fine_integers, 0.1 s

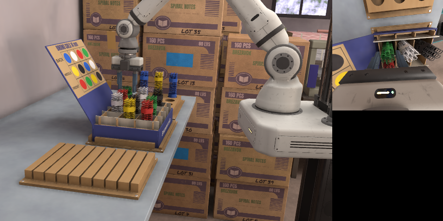R 582 -173 134, 0 0 -100, -98 18 0, 45. Base. Camera 458 1178 447, -2 -96 -28, -100 1 4
58190,-17283,13363,-20095,24112,28,4486,0,0,0

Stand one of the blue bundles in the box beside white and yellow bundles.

58082,-17354,16529,-20097,24110,31,4486,-15,0,0
